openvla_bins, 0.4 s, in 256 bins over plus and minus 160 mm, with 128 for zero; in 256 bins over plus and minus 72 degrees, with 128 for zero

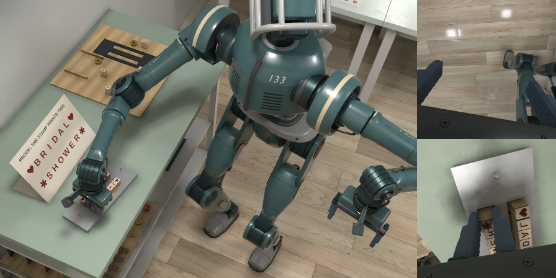R -351 207 1604, -14 57 81, -84 -51 21, 17. L 360 222 1311, -5 61 79, -78 -52 35, 110. Base. Camera 1456, 5 -61 -79

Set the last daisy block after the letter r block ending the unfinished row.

126 131 133 123 133 124 0 128 128 128 128 128 128 255 128 128 128
